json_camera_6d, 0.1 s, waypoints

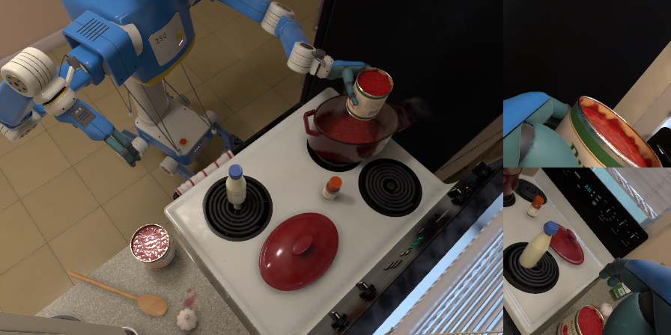R -331 -54 844, -3 43 90, 83 51 -22, 96, tips 15 -37 106, 21 130 107, 4 130 108. L 337 -212 1025, 52 83 -20, -85 47 -25, 93, tips 14 9 123, 20 -99 125, 3 -98 125. Base. Camera 1048, 2 -44 -90
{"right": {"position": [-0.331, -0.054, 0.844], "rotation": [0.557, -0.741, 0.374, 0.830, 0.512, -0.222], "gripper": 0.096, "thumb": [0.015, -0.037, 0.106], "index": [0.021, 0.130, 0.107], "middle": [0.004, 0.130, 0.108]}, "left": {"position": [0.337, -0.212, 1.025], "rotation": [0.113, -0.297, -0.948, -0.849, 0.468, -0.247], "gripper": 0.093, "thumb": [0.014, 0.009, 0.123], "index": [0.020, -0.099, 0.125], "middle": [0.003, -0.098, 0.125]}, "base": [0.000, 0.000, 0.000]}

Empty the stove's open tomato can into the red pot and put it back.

{"right": {"position": [-0.333, -0.055, 0.844], "rotation": [0.557, -0.741, 0.374, 0.830, 0.511, -0.224], "gripper": 0.096, "thumb": [0.015, -0.037, 0.106], "index": [0.021, 0.130, 0.107], "middle": [0.004, 0.130, 0.108]}, "left": {"position": [0.339, -0.215, 1.024], "rotation": [0.113, -0.298, -0.948, -0.848, 0.469, -0.248], "gripper": 0.079, "thumb": [0.018, -0.018, 0.127], "index": [0.020, -0.079, 0.128], "middle": [0.004, -0.088, 0.125]}, "base": [-0.001, -0.001, 0.001]}
